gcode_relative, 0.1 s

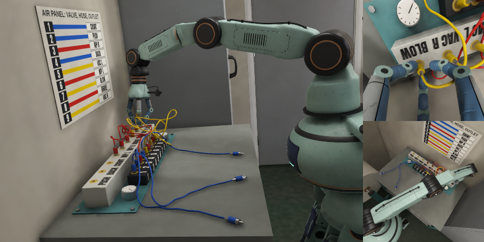R 660 -239 940, 7 17 -98, 70 70 17, 26, tips 0 -20 147, 18 10 147, -18 10 147. Base. Camera 253 1000 1271, 18 -95 -26, -98 -16 -11

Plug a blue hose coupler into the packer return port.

G91 G1 X0.0 Y0.0 Z0.0 A0.0 B0.0 C0.0 S24.9
M100 (thumb) 0.0 1.3 -0.1
M100 (index) -1.2 0.1 0.1
